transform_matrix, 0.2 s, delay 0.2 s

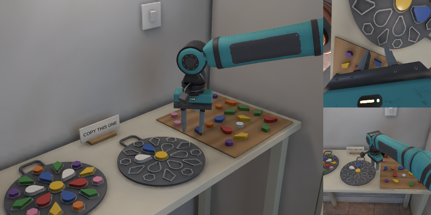R 633 325 64, 0 0 -100, 78 62 0, 40. Camera -45 1062 597, 67 -61 -42, -68 -74 -2
matrix: -0.622 0.783 -0.002 0.633 0.783 0.622 0.000 0.325 0.001 -0.001 -1.000 0.064; gripper: 0.040

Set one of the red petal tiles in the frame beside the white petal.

matrix: -0.949 0.315 0.003 0.608 0.315 0.949 -0.001 0.206 -0.004 0.000 -1.000 0.054
